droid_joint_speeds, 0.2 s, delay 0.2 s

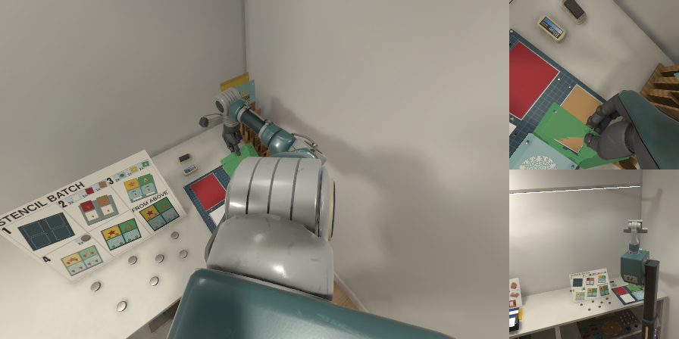R joints -14 43 35 80 43 -96 7, 254 -557 125, -50 41 -77, 58 -50 -64, 0, tips 15 40 124, 23 52 125, 6 51 125, -10 42 56, -22 42 51. Torso joints 877. Base. Head -77 57. Camera 68 -76 786, 13 -53 -84, -97 -23 0

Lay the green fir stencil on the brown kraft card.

[0.00, 0.00, 0.00, 0.00, 0.00, 0.00, 0.00, 1.00, 0.000, 0.000, 0.000, 0.000, 0.000, 0.000, 0.000, 0.000, 0.000, 0.000, 0.000, 0.000, 0.000, 0.000, 0.000, 0.000, 0.000, 0.000, 0.00, 0.00, 0.00]
